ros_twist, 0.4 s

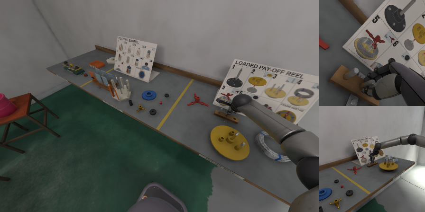R 676 -109 42, 0 0 -100, 97 -26 0, 6, tips 12 29 105, 21 48 106, 6 47 106, -8 34 55. Base. Head 32 48. Camera 119 40 549, 57 35 -74, 52 -85 0

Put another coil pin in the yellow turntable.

twist: {linear: {x: -0.001, y: 0.002, z: 0.018}, angular: {x: 0.00, y: 0.00, z: 0.00}}
gripper: {position: 0.000}
thumb: {thumb_x: 0.004, thumb_y: 0.026, thumb_z: -0.010}
index: {index_x: -0.004, index_y: -0.009, index_z: -0.005}
middle: {middle_x: -0.001, middle_y: -0.006, middle_z: -0.005}
ring: {ring_x: 0.000, ring_y: 0.000, ring_z: -0.004}
cmd_vel: {linear: {x: 0.000, y: 0.000}, angular: {z: 0.000}}
head: {pan: 0.00, tilt: 0.00}
